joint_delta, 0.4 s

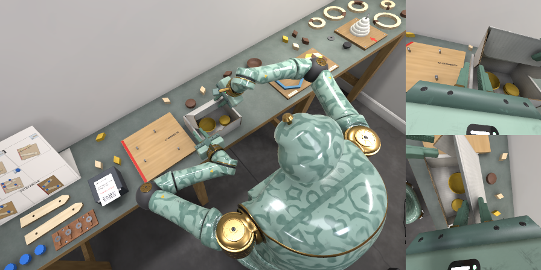R joints 106 26 -79 104 -134 97 -45, 552 -28 1053, 44 26 -86, 89 0 45, 23. L joints 89 36 -102 139 39 -129 144, 506 113 998, 98 -2 -21, -2 -100 -1, 20. Torso joints 262. Base. Camera 47 305 1829, 46 -21 -87, -55 -83 -9

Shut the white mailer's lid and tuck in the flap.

R497504496514487498512499 L630596542478656777296504
